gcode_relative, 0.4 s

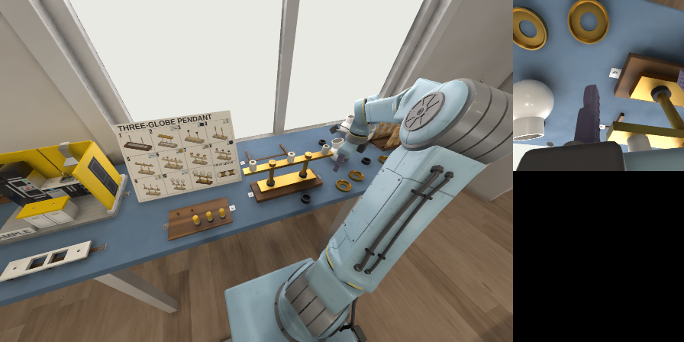R 399 -335 1000, 0 1 -100, -43 90 0, 72. Base. Camera 18 158 1429, 69 -23 -69, -32 -95 0

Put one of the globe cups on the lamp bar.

G91 G1 X-10.8 Y-44.7 Z-74.7
